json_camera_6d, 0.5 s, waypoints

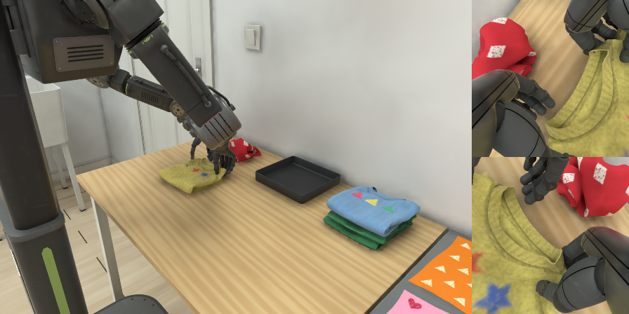R -61 52 1149, -18 95 24, 44 -14 89, 1, tips 15 37 102, 15 53 106, 4 49 105, -11 45 103, -23 46 92. L -124 0 1223, -19 95 26, -91 -7 -41, 56, tips 13 -5 105, 18 -74 106, 3 -74 105, -10 -74 102, -23 -75 91. Base. Camera 1311, -1 -91 -42
{"right": {"position": [-0.061, 0.052, 1.149], "rotation": [-0.882, -0.263, 0.391, 0.436, -0.142, 0.889], "gripper": 0.001, "thumb": [0.015, 0.037, 0.102], "index": [0.015, 0.053, 0.106], "middle": [0.004, 0.049, 0.105], "ring": [-0.011, 0.045, 0.103], "little": [-0.023, 0.046, 0.092]}, "left": {"position": [-0.124, 0.000, 1.223], "rotation": [0.371, 0.310, -0.875, -0.910, -0.067, -0.409], "gripper": 0.056, "thumb": [0.013, -0.005, 0.105], "index": [0.018, -0.074, 0.106], "middle": [0.003, -0.074, 0.105], "ring": [-0.010, -0.074, 0.102], "little": [-0.023, -0.075, 0.091]}, "base": [0.000, 0.000, 0.000]}

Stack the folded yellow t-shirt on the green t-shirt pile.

{"right": {"position": [-0.061, 0.052, 1.149], "rotation": [-0.882, -0.263, 0.392, 0.437, -0.142, 0.888], "gripper": 0.000, "thumb": [0.016, 0.059, 0.090], "index": [0.016, 0.034, 0.099], "middle": [0.003, 0.042, 0.102], "ring": [-0.011, 0.044, 0.102], "little": [-0.023, 0.046, 0.092]}, "left": {"position": [-0.130, 0.019, 1.226], "rotation": [0.371, 0.309, -0.876, -0.908, -0.076, -0.411], "gripper": 0.056, "thumb": [0.013, -0.005, 0.105], "index": [0.018, -0.074, 0.106], "middle": [0.003, -0.074, 0.105], "ring": [-0.010, -0.074, 0.102], "little": [-0.023, -0.076, 0.091]}, "base": [0.000, 0.000, 0.000]}
